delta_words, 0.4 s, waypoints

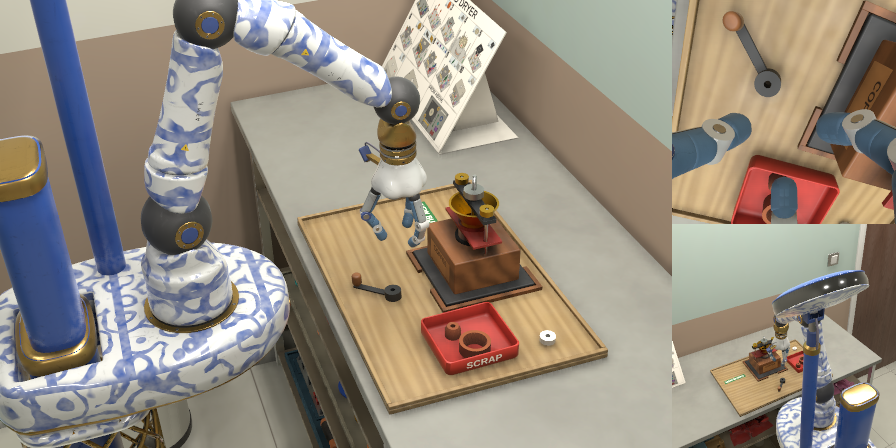R 55 964 1361, 1 100 1, 99 -1 11, 47, tips 0 -31 146, 27 16 147, -27 16 147. Base. Camera 1115, -3 57 82, 100 6 0

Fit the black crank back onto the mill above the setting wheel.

R left 16 down 98 near 6 ccw 26 open 1t500500500i501500500m500500500 B500500500
